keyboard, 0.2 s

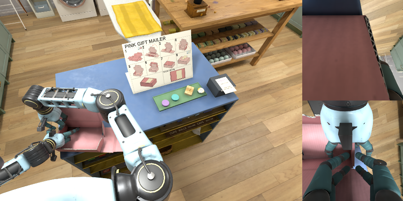R -435 722 343, -7 100 -3, -100 -7 0, 12, tips 19 -15 132, 19 14 132, -19 15 131, -19 -14 131. L -430 794 330, -3 71 71, -100 -5 0, 6, tips 20 20 132, 19 -2 126, -19 -66 131, -19 65 131. Base. Camera 1627, 2 83 56, 100 -2 0

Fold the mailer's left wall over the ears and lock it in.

R> d25 r7 s4 i1 l1 z34 thumb 0 -7 0 index 0 5 0 middle 0 5 0 ring 0 -4 0 L> x6
